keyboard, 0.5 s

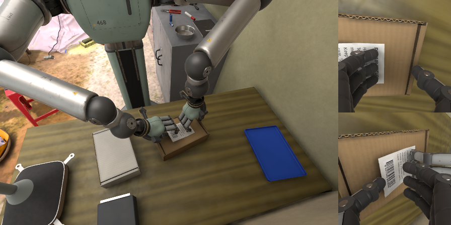R 12 561 291, 59 74 31, 65 -67 36, 26, tips 0 -23 145, 23 21 146, 0 21 147, -23 21 146. L 123 584 350, 11 99 2, 88 -10 46, 51, tips 0 35 145, 23 -33 147, 0 -33 147, -23 -33 147. Base. Camera 674, 2 82 57, 100 -2 0

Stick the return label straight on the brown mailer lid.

R> a61 f10 s31 k2 e1 j4 L> r1
